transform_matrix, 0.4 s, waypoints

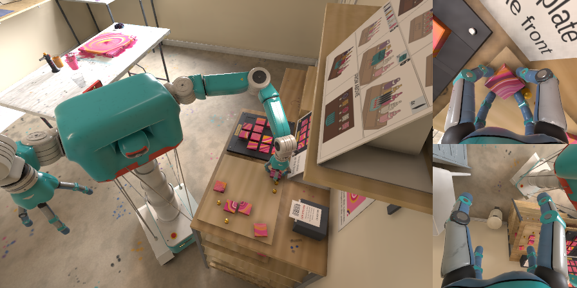R 343 -242 1268, 0 1 -100, 0 100 1, 126, tips 0 -73 123, 72 0 123, 0 72 123, -72 0 123. L 443 501 878, -1 0 -100, 80 60 0, 53, tips 0 34 123, 33 0 123, 0 -33 123, -33 0 123. Base. Camera 775 -26 1781, -55 33 -76, 56 83 -4
right matrix: -1.000 0.001 -0.005 0.343 0.001 1.000 0.009 -0.242 0.005 0.009 -1.000 1.268; gripper: 0.126; thumb: 0.000 -0.073 0.123; index: 0.072 0.000 0.123; middle: 0.000 0.072 0.123; ring: -0.072 0.000 0.123
left matrix: -0.604 0.797 -0.009 0.443 0.797 0.604 0.004 0.501 0.008 -0.004 -1.000 0.878; gripper: 0.053; thumb: 0.000 0.034 0.123; index: 0.033 0.000 0.123; middle: 0.000 -0.033 0.123; ring: -0.033 0.000 0.123
base: 0.000 0.000 0.000

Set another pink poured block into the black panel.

left matrix: -0.604 0.797 -0.009 0.443 0.797 0.604 0.004 0.501 0.008 -0.005 -1.000 0.878; gripper: 0.032; thumb: 0.000 0.026 0.122; index: 0.023 0.000 0.121; middle: 0.000 -0.022 0.121; ring: -0.022 0.000 0.121
